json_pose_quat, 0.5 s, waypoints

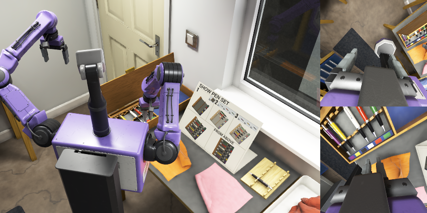R 455 -84 123, -4 10 -99, 46 -88 -10, 18. L 463 361 424, -1 0 -100, 0 -100 0, 94. Base. Camera -761 -372 1309, 74 13 -66, 18 -98 0
{"right": {"position": [0.455, -0.084, 0.123], "rotation": [0.052, -0.970, -0.238, 0.009], "gripper": 0.018}, "left": {"position": [0.463, 0.361, 0.424], "rotation": [0.001, 1.000, -0.001, -0.005], "gripper": 0.094}, "base": [0.000, 0.000, 0.000]}

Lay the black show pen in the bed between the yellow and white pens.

{"right": {"position": [0.376, -0.281, 0.130], "rotation": [0.001, -0.994, 0.107, 0.001], "gripper": 0.021}, "base": [0.000, 0.000, 0.001]}
